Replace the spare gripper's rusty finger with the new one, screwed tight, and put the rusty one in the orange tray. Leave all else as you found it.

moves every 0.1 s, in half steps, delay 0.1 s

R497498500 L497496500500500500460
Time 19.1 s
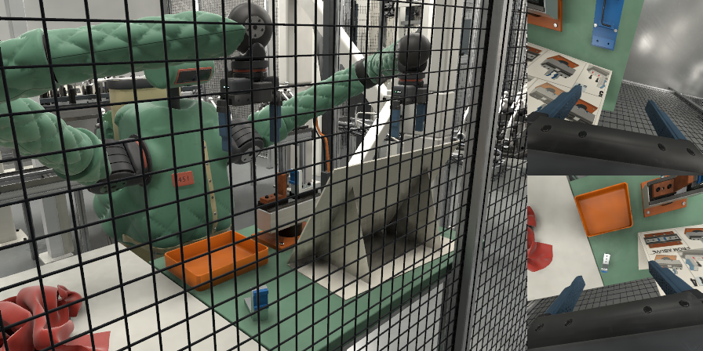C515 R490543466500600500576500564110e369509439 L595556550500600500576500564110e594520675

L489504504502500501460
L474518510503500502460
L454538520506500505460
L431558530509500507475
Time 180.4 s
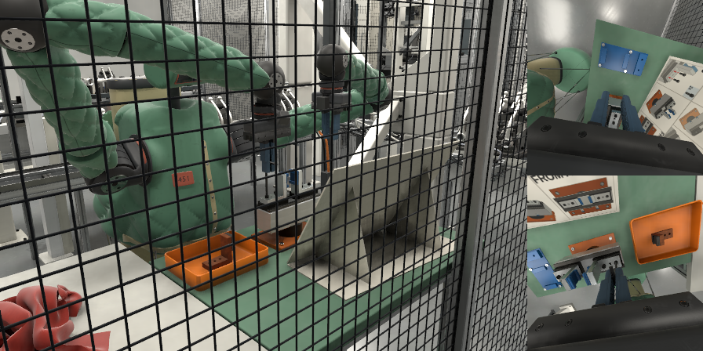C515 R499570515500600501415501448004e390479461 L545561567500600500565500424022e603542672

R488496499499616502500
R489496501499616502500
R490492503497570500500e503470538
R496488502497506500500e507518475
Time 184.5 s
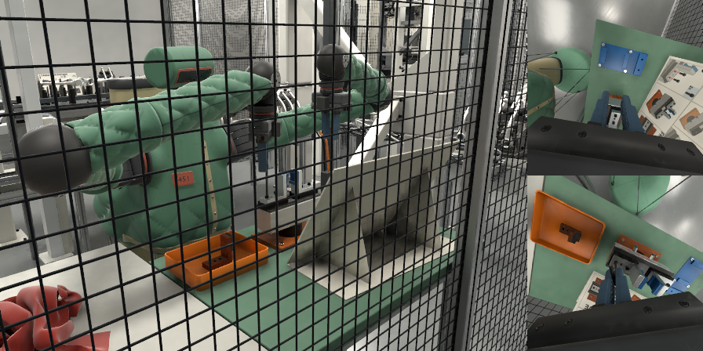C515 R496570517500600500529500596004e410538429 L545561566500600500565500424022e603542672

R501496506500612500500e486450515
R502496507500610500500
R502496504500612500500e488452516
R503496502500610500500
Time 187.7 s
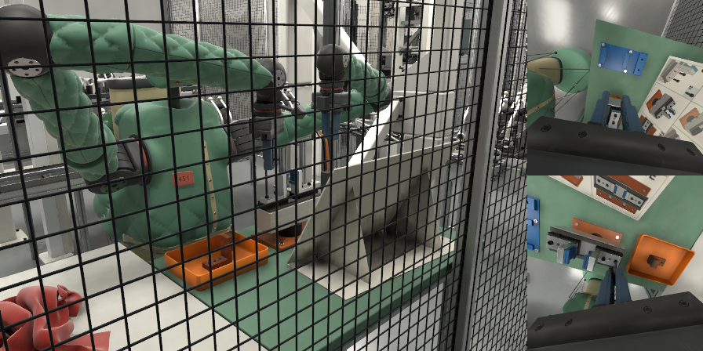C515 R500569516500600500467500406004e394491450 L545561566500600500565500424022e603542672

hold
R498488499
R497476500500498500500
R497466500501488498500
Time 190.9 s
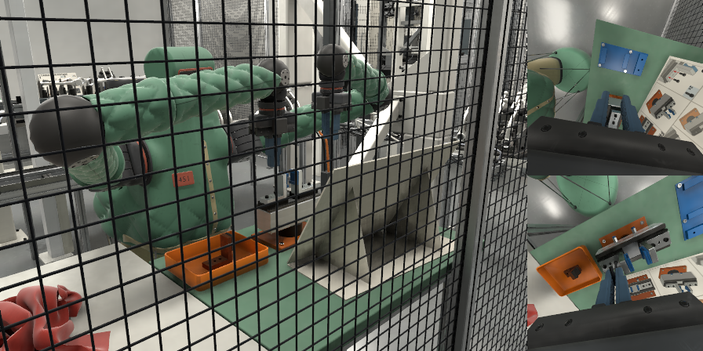C515 R503569523501600500588499547004e415527434 L545561566500600500565500424022e603542672

hold
R500498503500546500500e498478509
R505498504500592500500
R506498502500606500500e490448520
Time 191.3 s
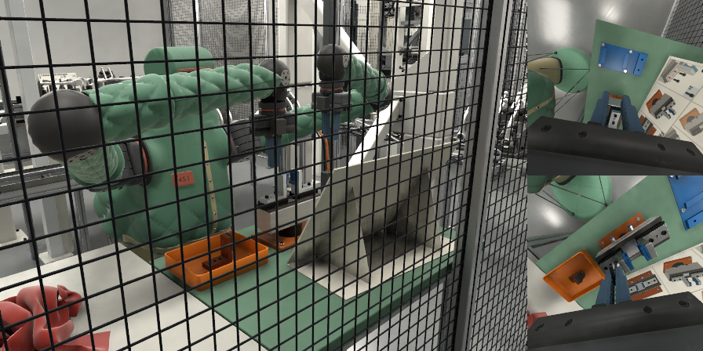C515 R503569523500600500597500525004e414525435 L545561566500600500565500424022e603542672

R506498499500608500500
R505498496501610498500e486452522
R504498495500608497500
R504498495498606499500e486450525
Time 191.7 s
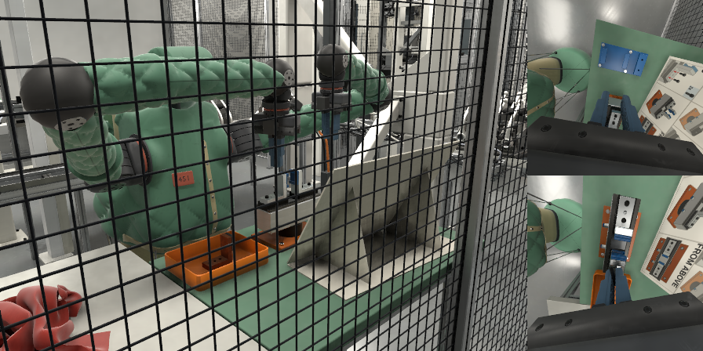C515 R505569523500600500585500447004e411513439 L545561567500600500565500424022e603542672

R502496494498610499500
R501496493498610499500e484446531
R499496492498608499500
R497496490498608499500e483446535
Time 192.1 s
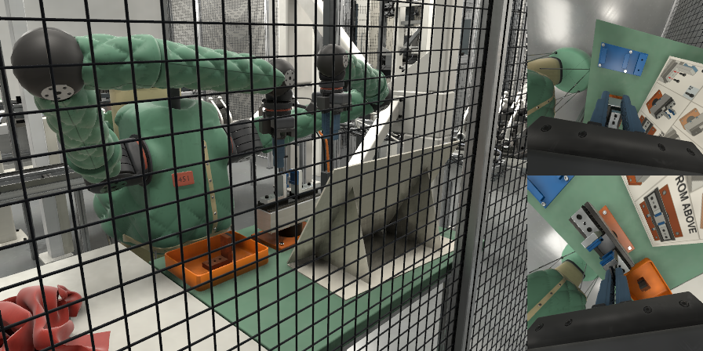C515 R506569522500600500518500402004e406501446 L546561567500600500565500424022e603542672

R497496490500608500500e483444538
R495496491500610500500e485444542
R491496493498610499500e485444546
R491496495497610500500e486442550
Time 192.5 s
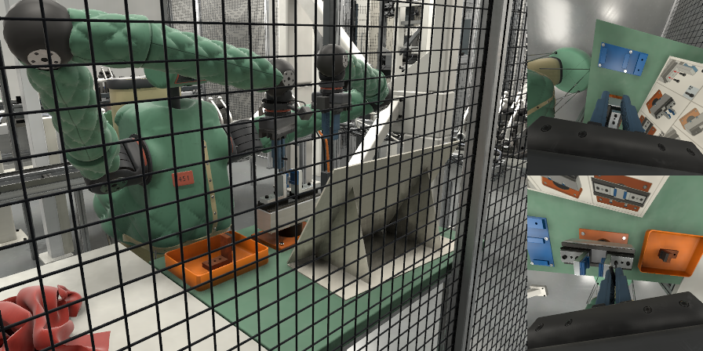C515 R506569520500600501440501420004e401489454 L545561566500600500565500424022e603542672

R491496495499608502500e490444555
R490496497500610500500e489442560
R488496499500608500500e490442563
R487496500500608500500
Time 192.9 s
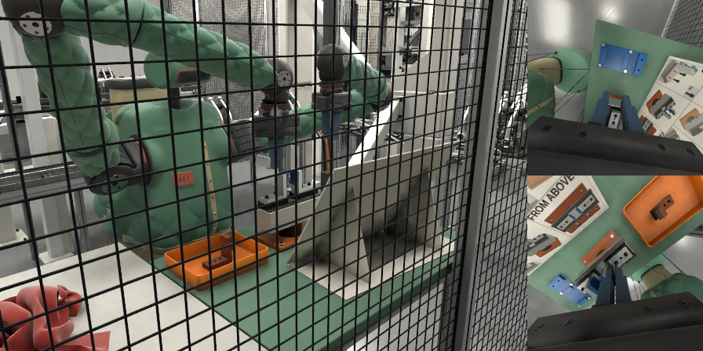C515 R504569519500600501400500491004e396475466 L546561567500600500565500424022e603542672

R489496501500596500500
R494490501499548502500
R498486499499490502500
R502488497500434500500
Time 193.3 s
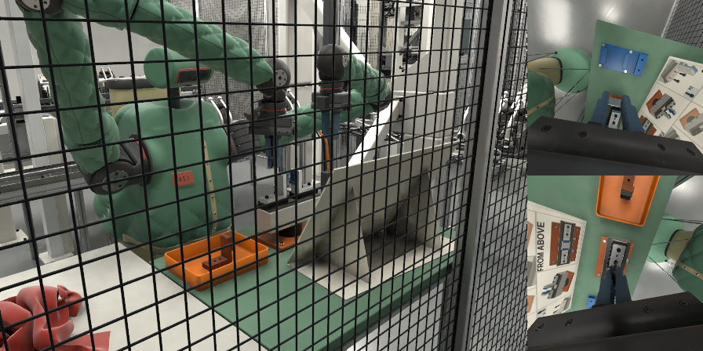C515 R503568519500600500408500539004e393465478 L545561567500600500565499424022e603542672

R504490498500398500500e523560427
R506490499500386500500e531566428
R505488506498384499500e531568433
R504490508498382499500e533570434
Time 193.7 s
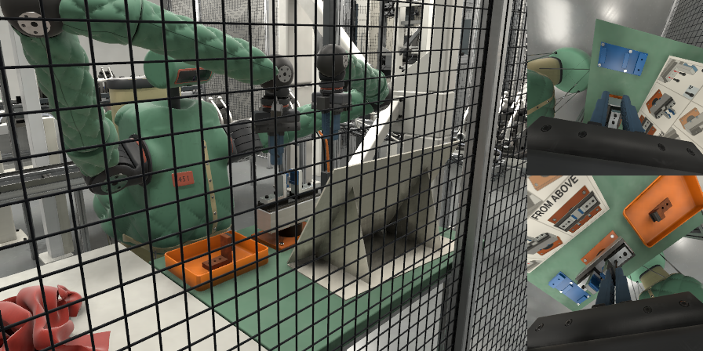C515 R504566519500600500406500467004e395475466 L545561566500600500565500424022e603542671

R505490506500382500500e534568440
R502490507500382500500e534568446
R501490508500382500500e535568451
R498490509500386500500e533564457
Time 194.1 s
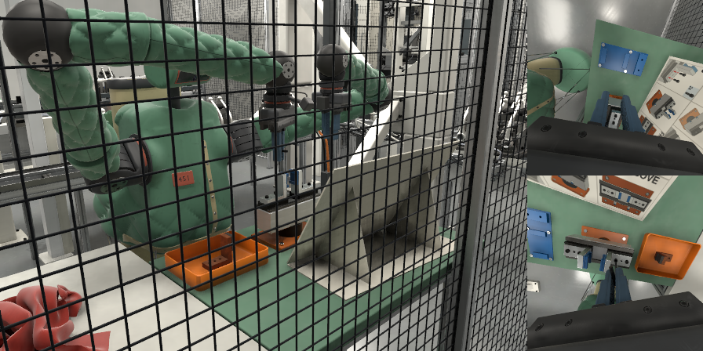C515 R506564521500600499466500406004e401489453 L546561567500600500565500424022e603542672

R495490509500382500500e533564460
R494490511500382500500e534564463
R494490508500380500500e534566466
R492492507500384500500e532564469
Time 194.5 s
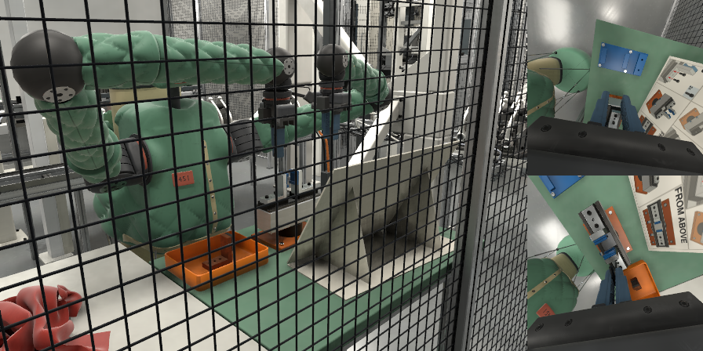C515 R506563522501600499552499415004e406502445 L545561567500600500565500424022e603542672

R491496505500386500500e530566470
R489498504500382500500e532570472
R489500504499384502500e531568473
R489498501499384502500e528566476
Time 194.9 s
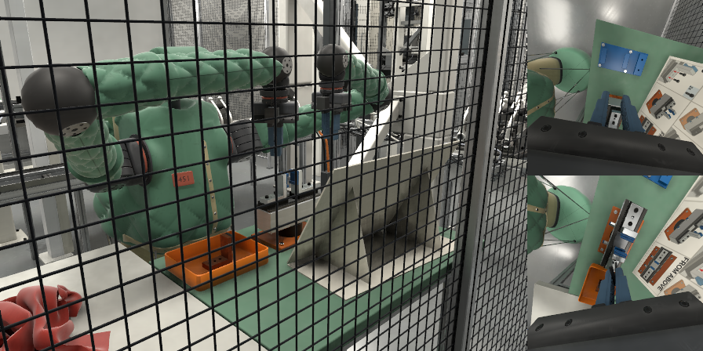C515 R504562523501600500599499486004e412515438 L545561566500600500565500424022e603542672

R488498499500382500500e526568477
R488498496500382500500e524568478
R489498494500384500500e526568482
R492498494499386502500e529570485
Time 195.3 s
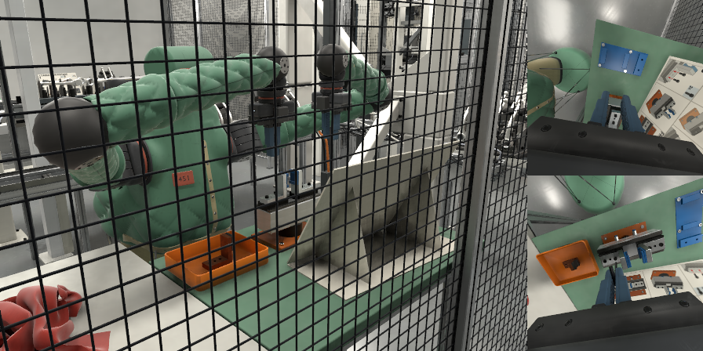C515 R502562523501600500574499567004e416528434 L545561566500600500565500424022e603541672

R494498495497388500500e527562488
R494498495498406499500e501516496
R495498496500426500500e478470503
R495496496500448500500e479468504
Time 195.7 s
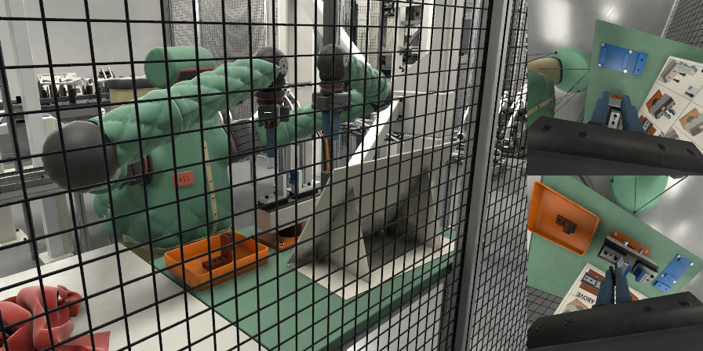C515 R502562521501600500508500600004e419537432 L546561566500600500565500424022e603542672

R497496498500466500500
R498498499500482500500
R498500499
hold
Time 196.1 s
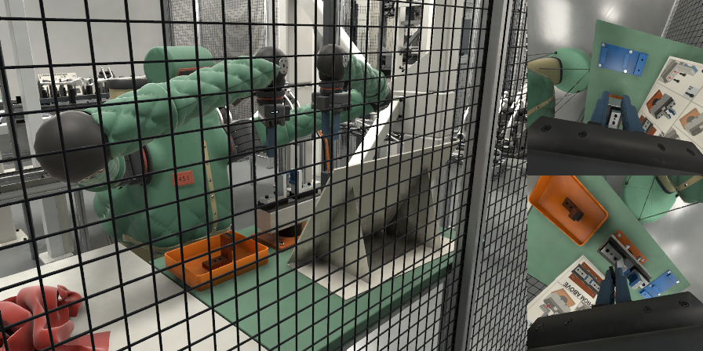C515 R502562521501600500485500599004e417533432 L546561567500600500565500424022e603542672

hold
hold
hold
R497508500
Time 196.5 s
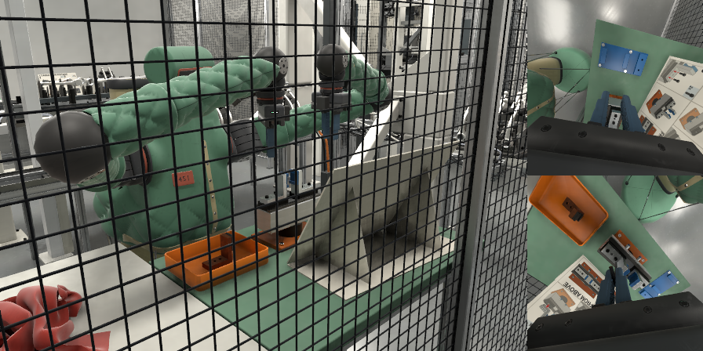C515 R502562521501600500485500599004e417533432 L545561567500600500565500424022e603542672

R497518500
R496524499
R496524499
R497518500
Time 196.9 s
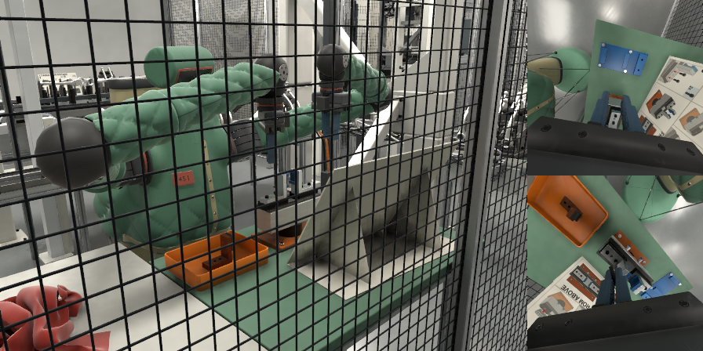C515 R501567521500600500485500599004e417536431 L546561566500600500565500424022e603542672

R499512502e501508498
R497506500
hold
hold
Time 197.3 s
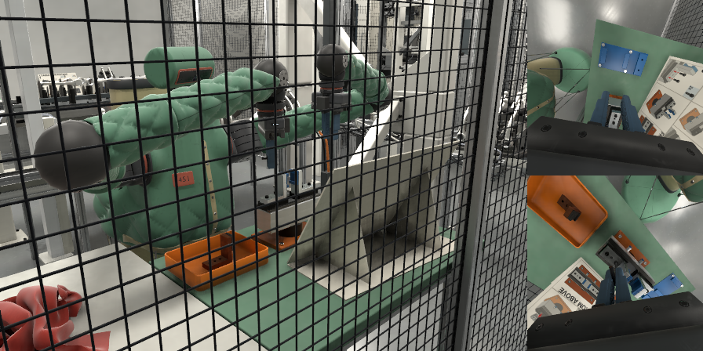C515 R501569521501600500485500599004e417537431 L545561567500600500565500424022e603542672

hold
R496498505500548500500
R498496509500594500500e491458511
R500496510500610500500e488444516
R501496508500610500500e488448516
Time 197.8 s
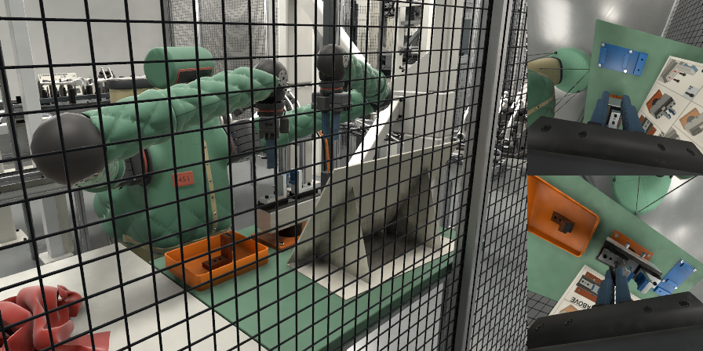C515 R502569522501600500520500598004e415532432 L545561566500600500565500424022e603542672

R502496507500610500500
R505496506500614500500e490448520
R505496504501614498500e487446523
R506496502500614497500
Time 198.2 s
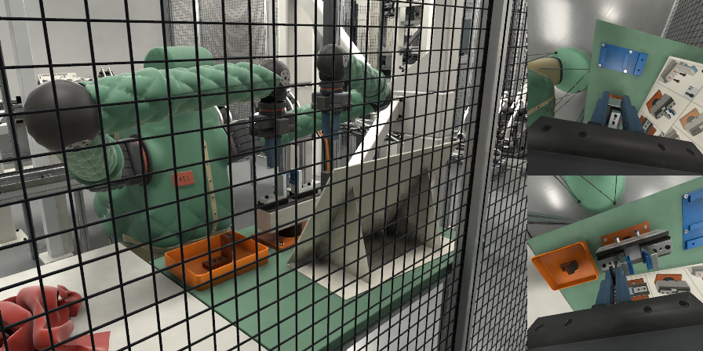C515 R503569523500600500587500549004e412519437 L546561566500600500565500424022e603542672

R507496501498616499500e488444526
R506496499498618499500
R505496496498618499500e486442532
R502496494500618497500
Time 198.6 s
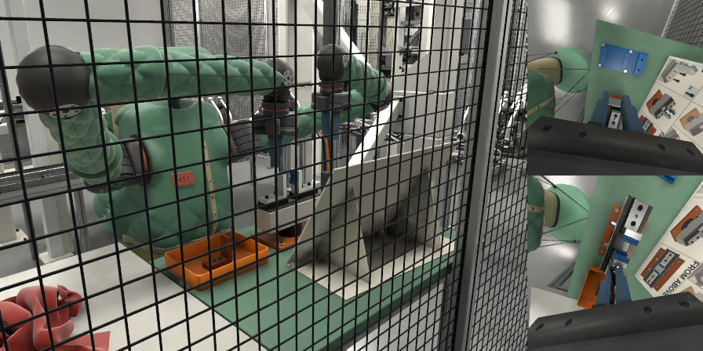C515 R505569523500600500593500464004e409506443 L545561567500600500565500424022e603542672

R503496492498618499500e485442536
R502496491500618500500e485438542
R500496490499618502500e486438545
R497496490497620500500e486440547
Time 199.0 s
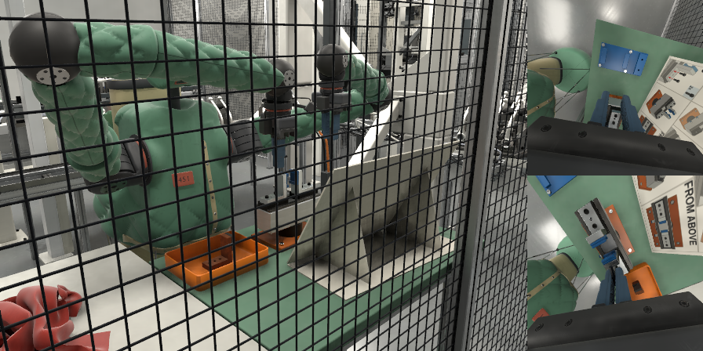C515 R506569522500600501532501405004e404493451 L545561566500600500565500424022e603542672

R495496491497618500500e486440550
R491496493498616499500e487438556
R491496493500616500500e488436561
R491496495499616502500e493438568
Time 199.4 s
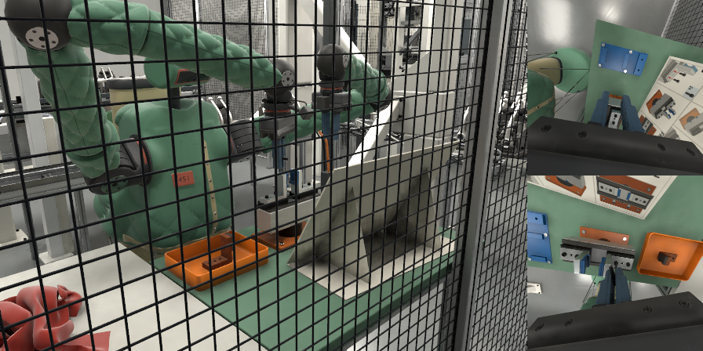C515 R506569520500600500445501417004e398479462 L546561567500600500565500424022e603542672

R490496497499618502500e494436576
R487496497500616500500e495438582
R487496500500618500500e496436590
R486496502500616500500e504440596
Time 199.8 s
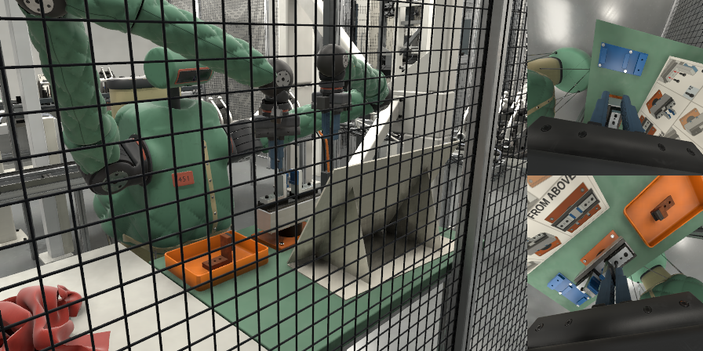C515 R504569519500600501401500489004e394464479 L546561567500600500565500424022e603542672

R493492502499572502500e507472546
R497488500499506502500e510520470
R501492496502448501500e514554417
R503496492503406500500
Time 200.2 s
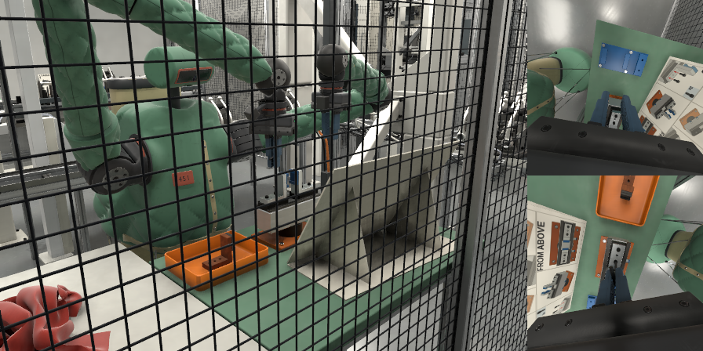C515 R503568520500600500408500538004e393458488 L546561567500600499565499424022e603542671

R506498499500386500500
R505498506498386499500
R507496508500384500500e532568426
R505496506500384500500e533568432
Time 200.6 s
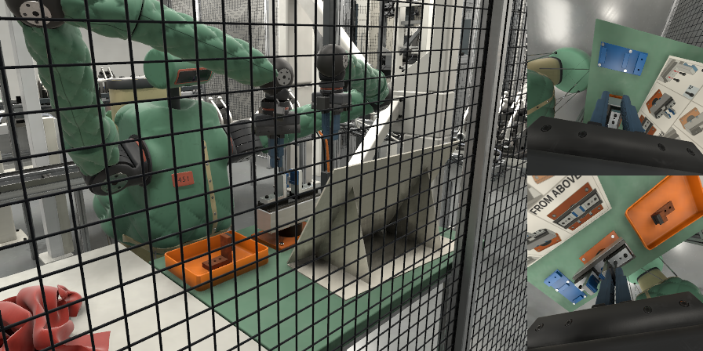C515 R504568519500600500408500462004e396473468 L545561566500600500565500424022e603542672

R502498507500384500500e535570436
R501500508500382500500
R498498509500384500500e533570447
R498498509500384500500e531566453
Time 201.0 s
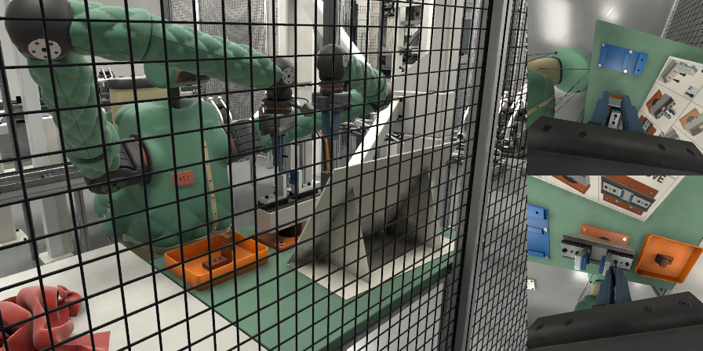C515 R506568521500600500471499404004e401487455 L545561567500600500565500424022e603542672

R495498509500382500500e530566458
R493498509500382500500e530568458
R491498508500386500500e528566461
R491498505502384501500e527566465
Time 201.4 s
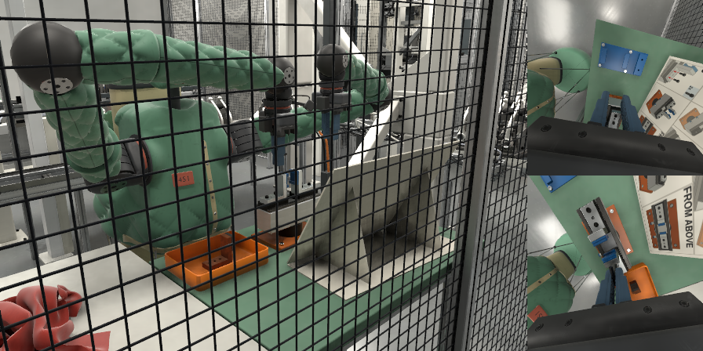C515 R506568522500600499556499417004e406500446 L546561567500600500565500424022e603542672

R489498504502384501500e526568467
R490498503500384500500e523566470
R489498501500390500500e516546479
R487498500500398500500e512538484
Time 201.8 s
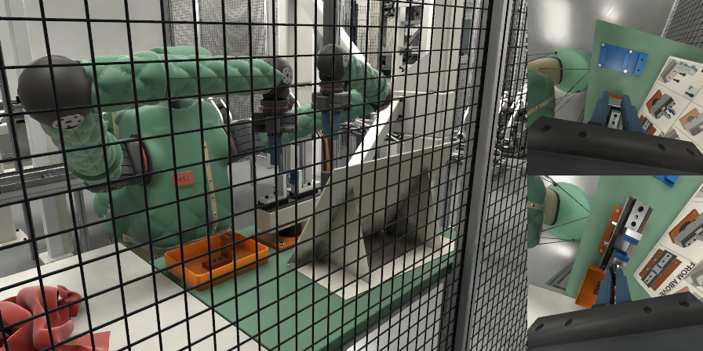C515 R504568523501600500599499489004e411513439 L545561566500600500565500424022e603542672

R490498500500402500500e515546481
R491498495500398500500e519558479
R492498494500392500500e522564479
R492498494500392500500e523564480
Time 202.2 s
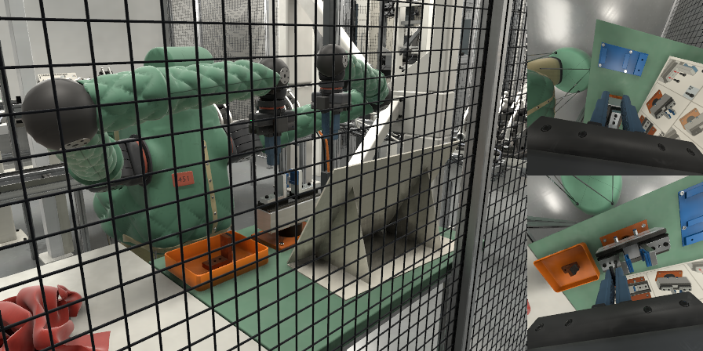C515 R502568523501600500578499563004e412522435 L545561567500600500565500424022e603542672

R492500494498394499500e522562484
R494498495498410499500e520554487
R497498498499430502500e517540491
R498498499499452502500
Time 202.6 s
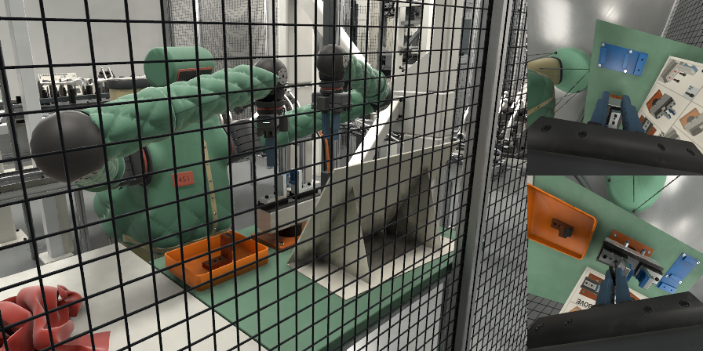C515 R501568521501600500512500599004e416534432 L545561566500600500565500424022e603542672

R497498498500468500500
R497504498500484500500
R496510499500494500500
R497506500
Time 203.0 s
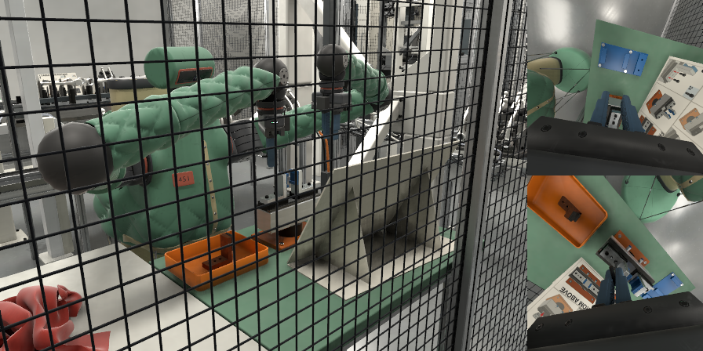C515 R502569521500600500486500599004e418538431 L546561567500600500565500424022e603542672

hold
hold
R498498503500548500500e494478505
R497496508500594500500
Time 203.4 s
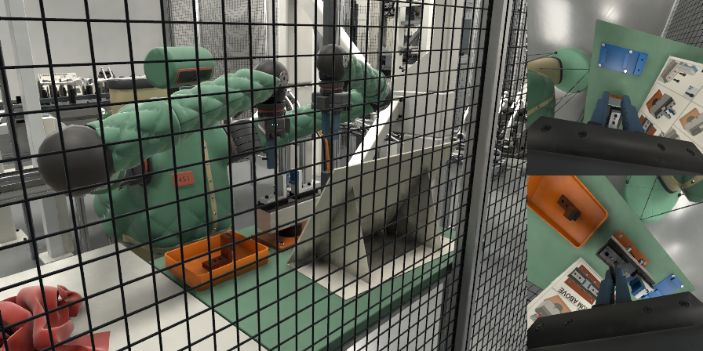C515 R502569521500600500489500599004e418539431 L545561567500600500565500424022e603542672

R498496509500612500500e486452512
R501496508500612500500e488448516
R504496508500612500500
R504496508498614499500e488446519
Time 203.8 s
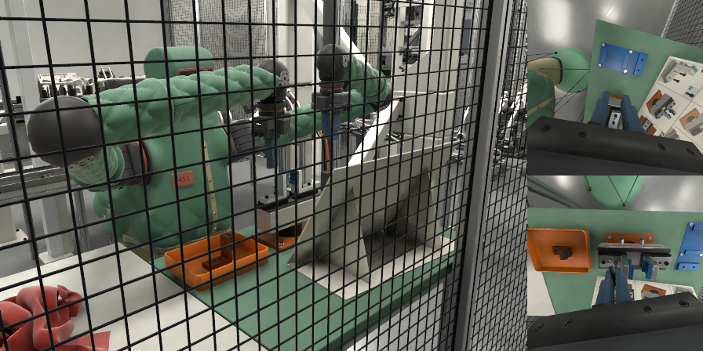C515 R502569523500600500566500575004e414527434 L545561567500600500565500424022e603542672

R504496505500614497500e486444522
R506496502501616498500
R506496499501616498500e489448524
R507496498500618500500
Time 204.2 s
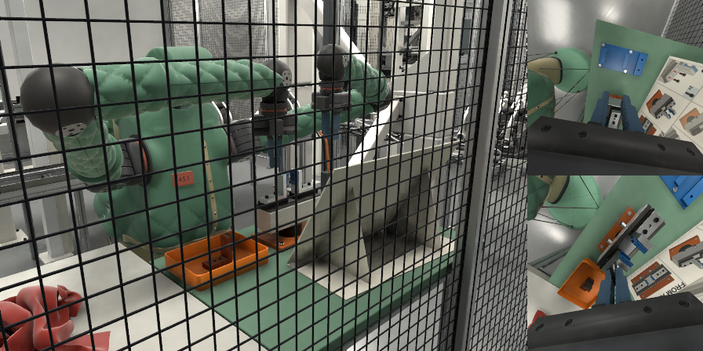C515 R504570523500600500600500497004e411515438 L545561567500600500565500424022e603542672

R505496496498618499500e487442530
R505496494498618499500
R503496492498618499500e483440535
R501496493498618499500e484438541
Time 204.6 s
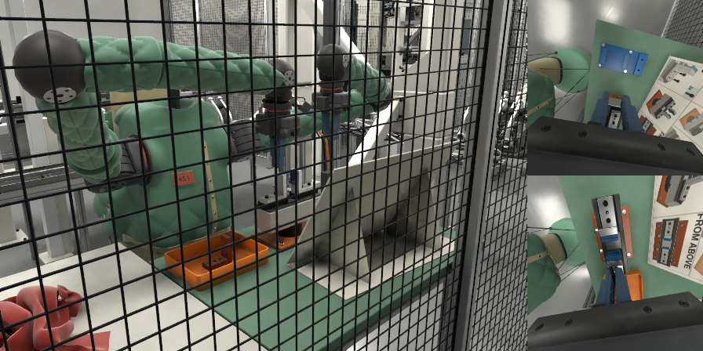C515 R506570523500600501561501421004e407502445 L545561567500600500565500424022e603542672

R499496492497620500500
R497496490497618500500e486442545
R496496489499618502500e484438551
R492496491500616500500e484438553
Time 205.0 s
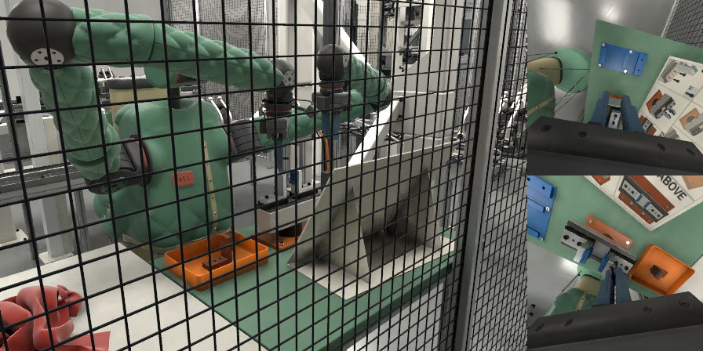C515 R506570521500600500476500403004e402488454 L545561567500600500565500424022e603542672

R489496494498618499500e485436559
R488496496497620500500e489436567
R490496497499616502500e493438571
R490496497500618503500e494436579
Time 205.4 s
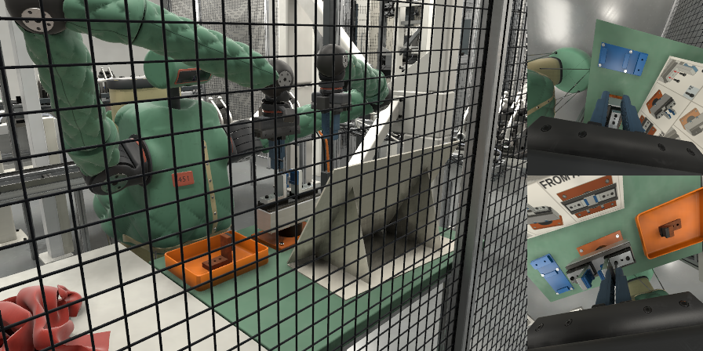C515 R505570519500600500410500457004e397474467 L545561567500600500565500424022e603542672

R487496500500620500500e497434589
R487496500500616500500e499436593
R492492501499570502500e506470545
R497488500499508502500e510520470
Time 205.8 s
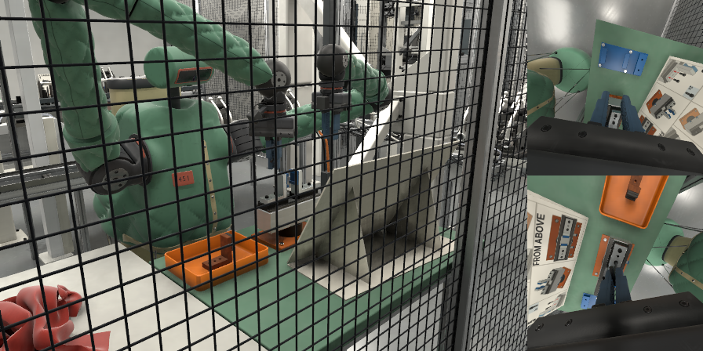C515 R503569519501600501408500539004e393459487 L545561567500600500565500424022e603542672

R500490497500448500500e514554420
R502496494501406498500e521570405
R506498499500388500500
R506498505500384500500
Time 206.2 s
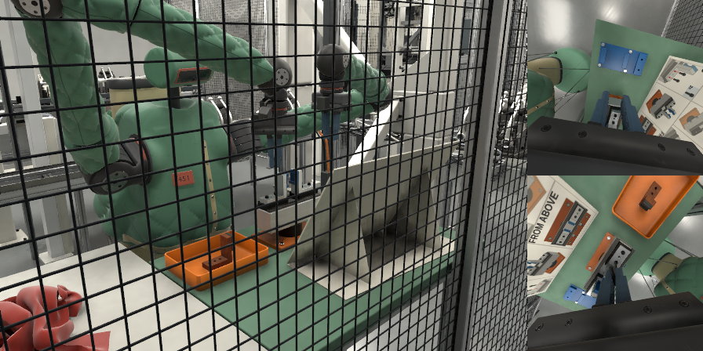C515 R504568518500600500400500494004e394467475 L545561566500600500565500424022e603541671

R507498508500384500500e533572427
R505498506500382500500e533570434
R504498508500382500500e534570440
R501498506501382498500e533570444
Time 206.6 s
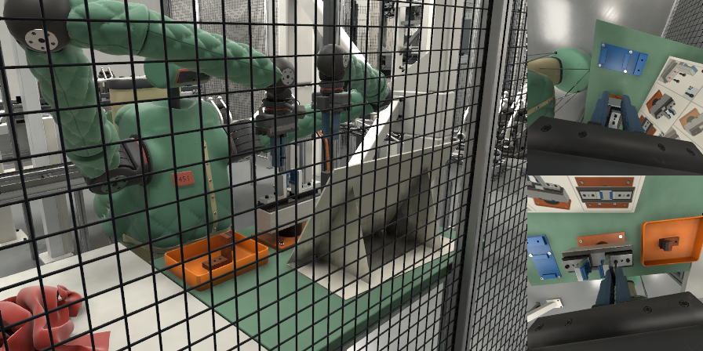C515 R506568520499600500441499419004e399481460 L546561567500600500565499424022e603542672

R498498506501382498500
R497498510500384500500
R496498512500382500500e536568460
R495498509500382500500e530562465
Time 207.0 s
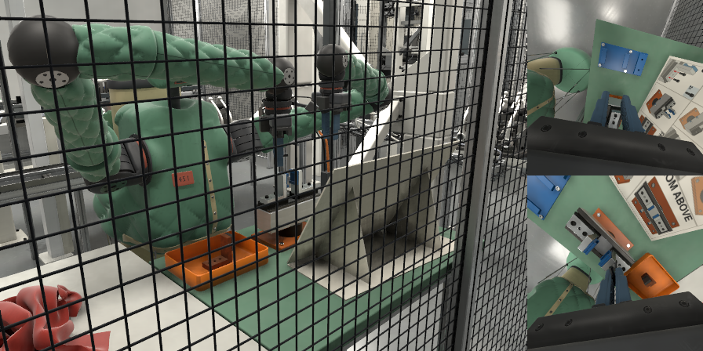C515 R506568522500600500525500403004e404496448 L545561566500600500565500424022e603542672

R491498508500382500500e527564465
R489498507500382500500e528568466
R489498504500390500500e526564470
R490498503500396500500e520552477
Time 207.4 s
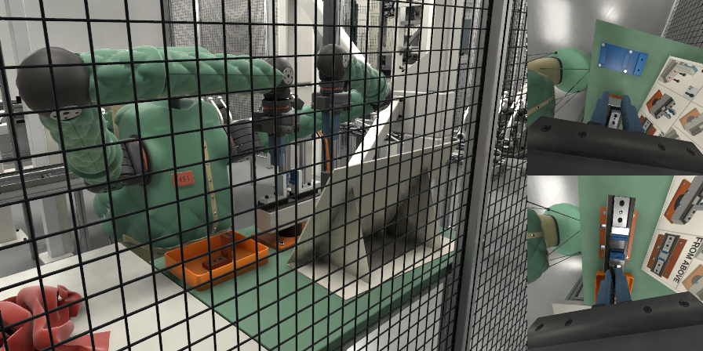C515 R505568523500600500590499457004e409508441 L545561567500600500565500424022e603542672

R489498501500398500500e512538484
R489498501500392500500e515546481
R488498499500388500500e521562476
R489498494500386500500e523568477
